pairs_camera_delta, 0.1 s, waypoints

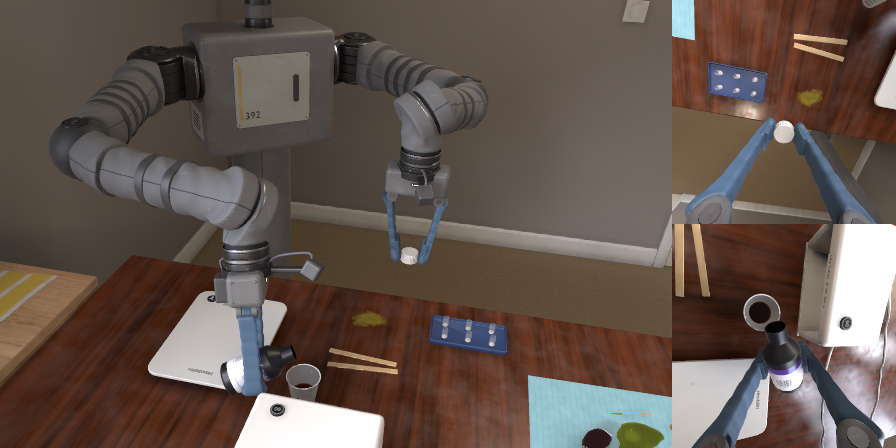R -114 216 813, 5 98 20, 5 19 -98, 40. L 128 49 987, -3 87 49, -98 -12 16, 28. Camera 656, 3 -87 -49

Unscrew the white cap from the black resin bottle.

R: position x=+0 y=-1 z=+1 rotation rx=+0.0 ry=+0.0 rz=-0.1 grip=-10 | L: position x=+0 y=+0 z=+0 rotation rx=+0.1 ry=+0.3 rz=+0.1 grip=-10
